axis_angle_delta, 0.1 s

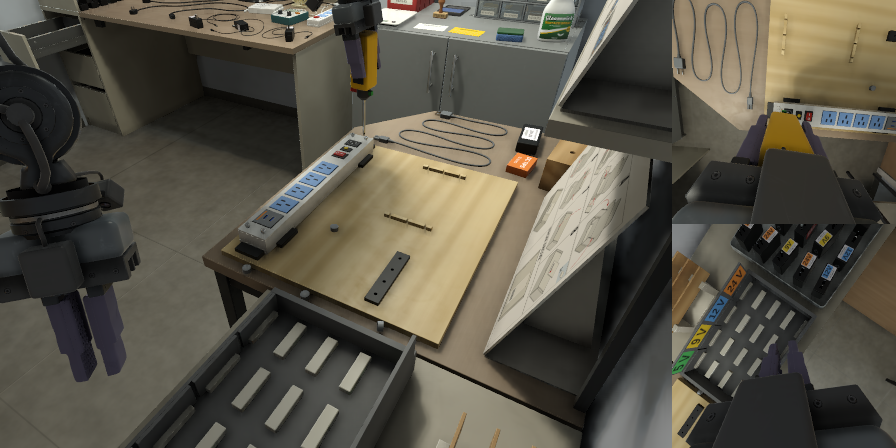R 310 -528 198, 30 -30 -91, -70 -71 0, 14. L 203 178 214, 21 -1 -98, -8 -100 0, 46. Base. Camera 616 -615 531, -41 66 -63, 86 51 -3

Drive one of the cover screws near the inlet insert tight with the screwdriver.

right position: 0.0 0.0 0.0
left position: 0.1 0.1 0.1; rotation: 0.00 1.00 0.00 0.5; gripper: 3.6
base: 0.0 0.0 0.0
